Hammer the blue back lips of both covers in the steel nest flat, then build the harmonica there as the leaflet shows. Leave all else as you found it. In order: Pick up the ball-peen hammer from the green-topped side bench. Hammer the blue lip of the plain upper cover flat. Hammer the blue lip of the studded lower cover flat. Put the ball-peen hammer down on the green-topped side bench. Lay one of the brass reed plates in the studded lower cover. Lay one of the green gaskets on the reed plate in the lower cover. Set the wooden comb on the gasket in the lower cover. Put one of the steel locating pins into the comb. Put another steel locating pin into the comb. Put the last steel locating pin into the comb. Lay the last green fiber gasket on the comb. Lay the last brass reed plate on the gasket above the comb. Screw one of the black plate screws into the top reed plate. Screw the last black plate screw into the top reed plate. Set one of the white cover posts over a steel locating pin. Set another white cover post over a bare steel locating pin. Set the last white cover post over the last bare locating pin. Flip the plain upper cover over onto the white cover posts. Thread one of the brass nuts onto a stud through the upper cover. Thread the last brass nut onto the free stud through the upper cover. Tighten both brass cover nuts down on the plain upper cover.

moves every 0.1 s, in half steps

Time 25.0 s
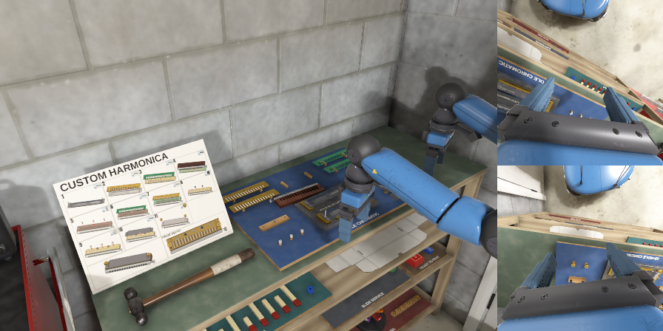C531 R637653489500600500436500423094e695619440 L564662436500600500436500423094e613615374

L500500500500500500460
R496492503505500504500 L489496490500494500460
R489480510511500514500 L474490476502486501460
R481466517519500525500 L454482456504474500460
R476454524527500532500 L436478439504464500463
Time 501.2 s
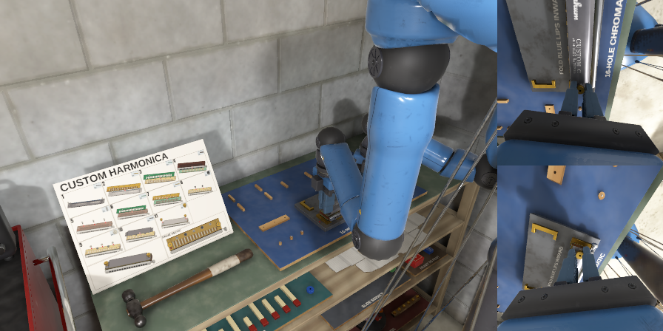C531 R590674495499600500584500445014e655632451 L554674473500600500527500404014e563632395

R502500501500606500500 L500500500500594500500
R503500499500606500500 L501500498500596500500
R503500499498606499500 L501500498499596502500
R502500501498606499500 L501500498499594502500
R502500501499606497500 L501500498500594500500
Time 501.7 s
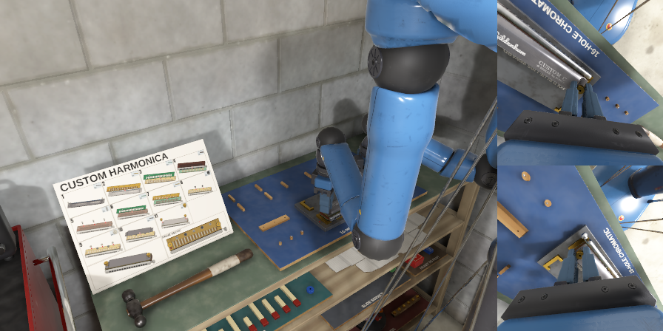C531 R590674495499600500498500400014e655632451 L554674473500600500441500419014e563632395

R501500498501606498500 L500500500500596500500
R501500498500606500500 L498500499499596502500
R500500500500606500500 L498500499499594502500
R500500500500606500500 L498500499500594500500
R500500500500606500500 L498500499500596500500
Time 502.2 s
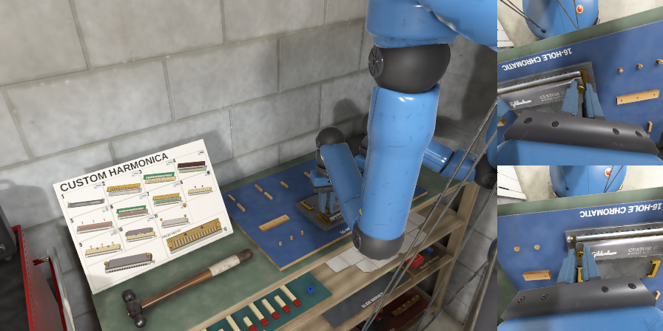C531 R590674495500600500414500449014e655632451 L554674473501600500400501497014e563632395

R500500500500606500500 L498500499499596502500
R500500500500608500500 L498500499499596502500
R500500500500606500500 L498500499499594502500
R500500500500606500500 L498500499500594500500
R500500500500606500500 L498500499500596500500
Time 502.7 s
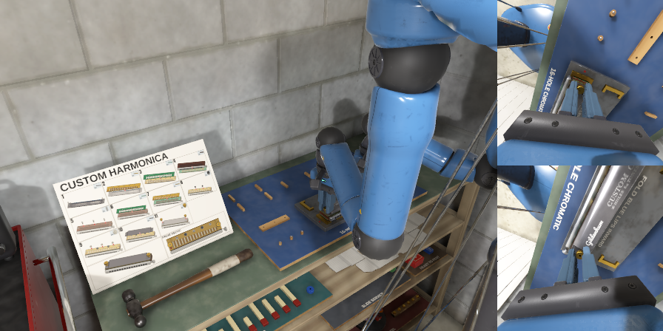C531 R590674495500600500407500537014e655632451 L554674473501600500429500571014e563632395

R500500500500606500500 L498500499499596502500
R500500500500606500500 L498500499499594502500
R500500500500606500500 L498500499500594500500
R500500500500606500500 L498500499500596500500
R500500500500606500500 L498500499502596501500
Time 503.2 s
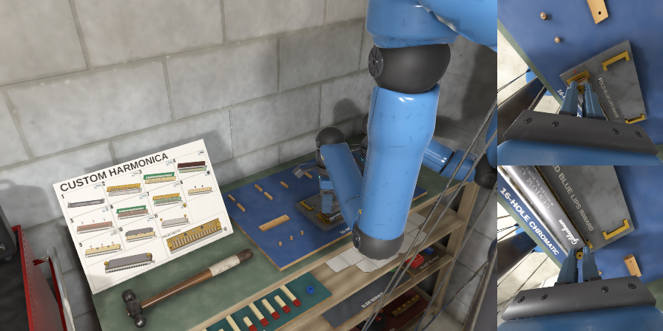C531 R590674495500600500493500600014e655632451 L554674473501600500522500598014e563632395

R500500500500600500500 L498500499501588503500
R499498502500562500500 L498500499499554502500
R499498502500522500500 L498500499500520500500
hold
hold
R500500500500500500510 L498500499499498502510
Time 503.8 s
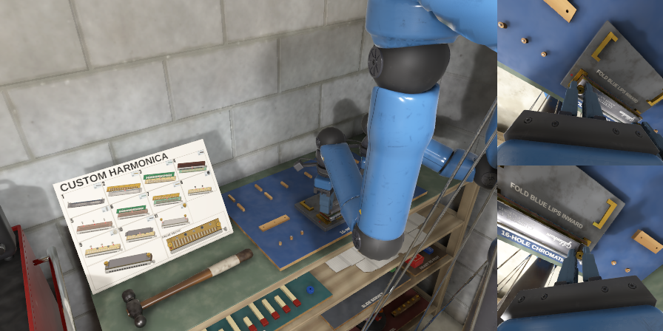C531 R590674495500600500531500595014e655632451 L554674473501600500553499585014e563632395

R500500500500500500507 L498500499499498502507
hold
hold
hold
L499500502500500500500
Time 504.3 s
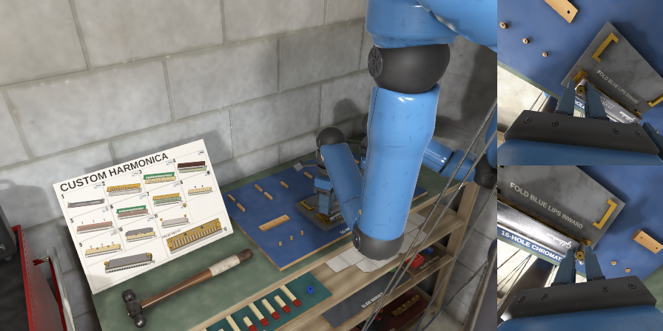C531 R590674495500600500531500595021e655632451 L554674473500600500553500585021e563632395

R500498500500492500500 L500500500500492500500
R500498500500454500500 L500500500500456500500
R500500500500414500500 L500500500500418500500
R501500498500396500500 L500500500500402500500
R500500500500392500500 L500500500500398500500
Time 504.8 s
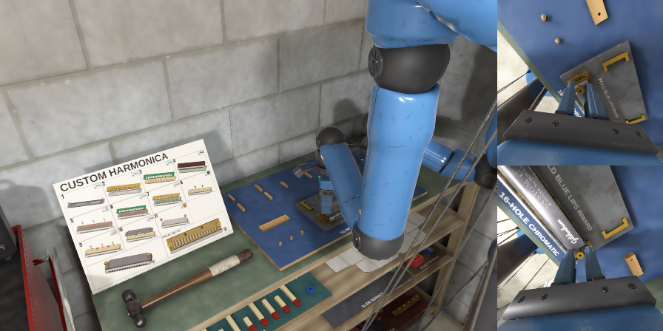C531 R590674495500600500477500597021e655632451 L554674473500600500504500600021e563632395

R500500500500392500500 L500500500500396500500
R500500500500392500500 L500500500500398500500
R500500500500392500500 L500500500500398500500
R500500500500394500500 L500500500500398500500
R500500500500392500500 L500500500500398500500
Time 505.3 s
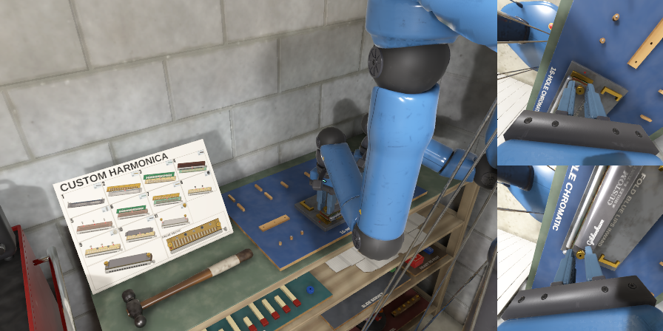C531 R590674495500600500405500530021e655632451 L554674473500600500419500559021e563632395

R500498500500392500500 L500500500500398500500
R500498500500394500500 L500500500500398500500
R500500500500392500500 L500500500500396500500
R500500500500392500500 L500500500500398500500
R500500500500392500500 L500500500500398500500
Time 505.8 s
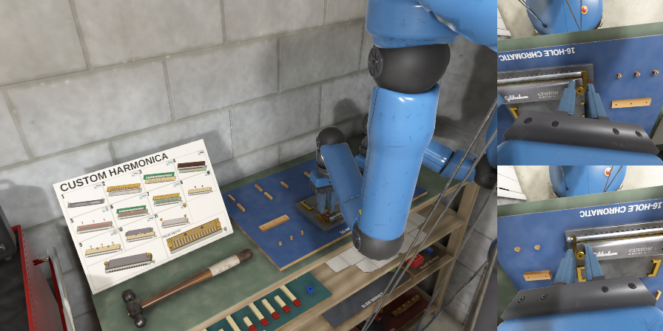C531 R590674495500600500419500441021e655632451 L554674473500600500403500474021e563632395

R500500500500394500500 L499500502500398500500
R500500500500394500500 L499500502500398500500
R500500500500392500500 L500500500500398500500
R500500500500392500500 L500500500500398500500
R500500500500394500500 L500500500500398500500
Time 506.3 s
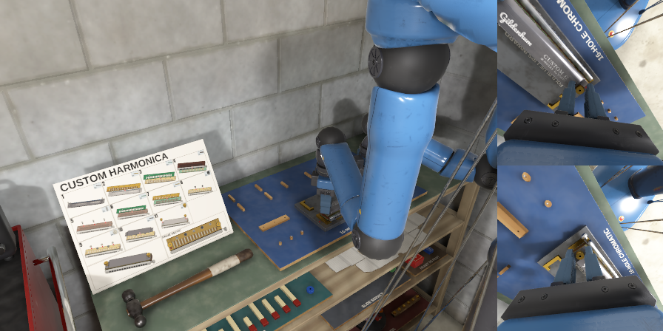C531 R590674495500600500519500402021e655632451 L554674473500600500476500403021e563632395

R500500500500394500500 L500500500500396500500
R500498500500392500500 L500500500500396500500
R500498500500392500500 L500500500500398500500
R500500500502392501500 L500500500500398500500
R500500500502392501500 L501500498500398500500
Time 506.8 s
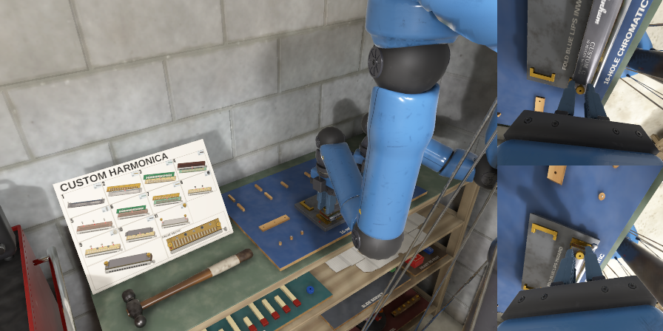C531 R590674495500600500594500465021e655632451 L554674473500600500568500427021e563632395

R501500498500392500500 L501500498500398500500
R500500500500400500500 L500500500500404500500
R500500500500438500500 L500500500500440500500
hold
hold
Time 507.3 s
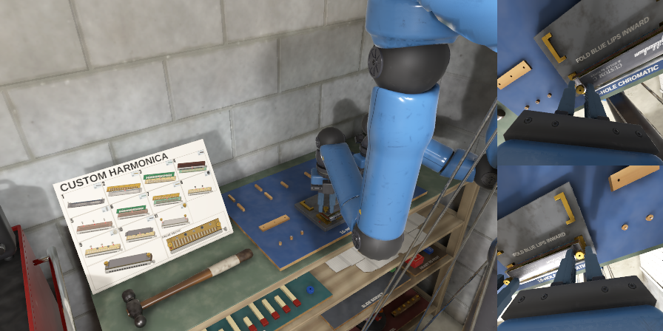C531 R590674495500600500595500532021e655632451 L554674473500600500599500483021e563632395

R500498500500500500492 L500500500500500500492
hold
hold
hold
R500500500500500500494 L500500500500500500493
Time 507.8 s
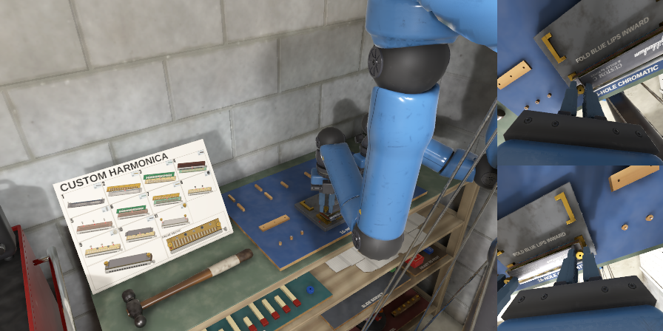C531 R590673495500600500595500532015e655632451 L554674473501600500599499483016e563632395

hold
R500500500500508500494 L500500500500508500494
R500500500500546500500 L500500500500544500500
R500500500500586500500 L500500500500582500500
R500500500500604500500 L500500500500598500500
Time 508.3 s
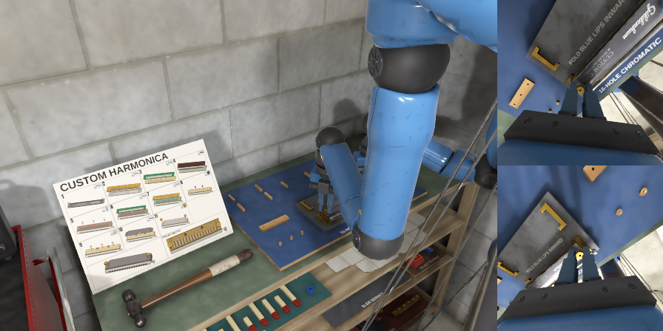C531 R590673495500600500599500489014e655632451 L554674473500600500583500444015e563632395

R500500500500606500500 L500500500500602500500
R500500500500608500500 L500500500502604501500
R500500500500608500500 L500500500500602500500
R500500500500608500500 L500500500500602500500
R500500500498608499500 L500500500500602500500
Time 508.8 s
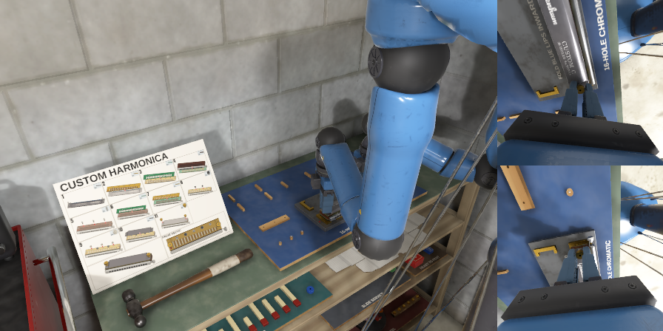C531 R590674495500600500550500414014e655632451 L554674473500600500510500400015e563632395

R501500498500606500500 L501500498499602502500
R501500498500606500500 L501500498499604502500
R500500500500608500500 L501500498500604500500
R500500500498608499500 L501502498498602499500
R500500500500608500500 L501500498500602500500
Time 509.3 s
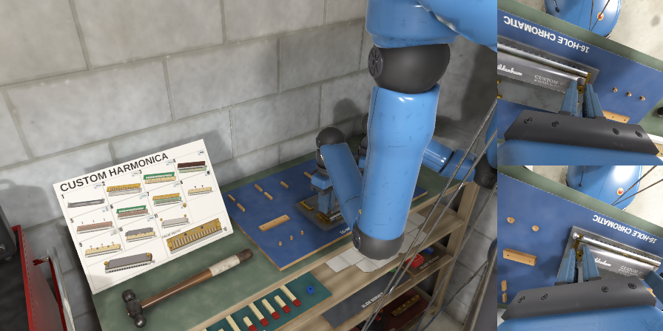C531 R590674495500600500444500417014e655632451 L554674473500600500417500444015e563632395

R501500498500608500500 L499500497500602500500
R501500498500608500500 L499500497500602500500
R500500500500608500500 L498500499499604502500
R500500500500606500500 L498500499499602502500
R500500500500608500500 L498500499500602500500
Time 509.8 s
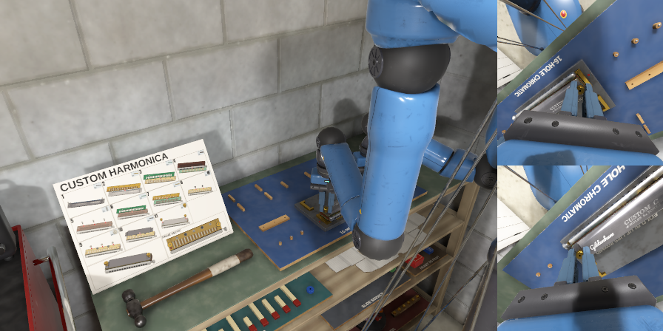C531 R590674495500600500400500505014e655632451 L554674473500600500407500538014e563632395

R500500500500608500500 L500502500500604500500
R500500500500608500500 L500502500500604500500
R499500502500610500500 L500500500500604500500
R499500502500610500500 L500500500500604500500
R497500501502608501500 L500502500500604500500
